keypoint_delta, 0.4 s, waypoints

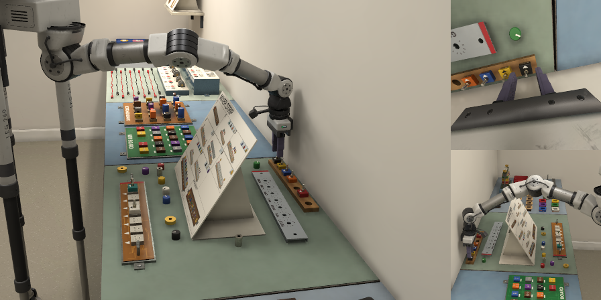R 204 612 1477, 6 100 1, -21 0 98, 40. Base. Camera 670, 2 39 92, 100 -4 0

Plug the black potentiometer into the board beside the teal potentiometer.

R500529500 B500500500
